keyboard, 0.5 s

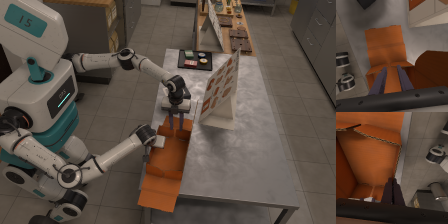R -19 972 849, 11 84 54, -98 -1 22, 3. L 88 943 941, 8 100 -1, 97 -8 -23, 34. Base. Camera 1023, 3 67 74, 100 -5 0

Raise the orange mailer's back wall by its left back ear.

R> r3 w2 q1 x3 L> a2 f7
